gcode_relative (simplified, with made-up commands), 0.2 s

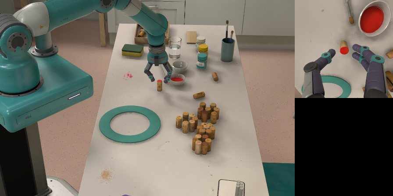R 106 528 52, -1 10 -99, 74 67 6, 33, tips 0 -24 122, 10 23 123, -10 23 123. Camera 1234 -532 1000, -62 55 -56, 67 75 -1

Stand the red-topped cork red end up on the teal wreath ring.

G91 G1 X-0.5 Y0.1 Z-18.4 A0.0 B0.0 C0.0 S32.7
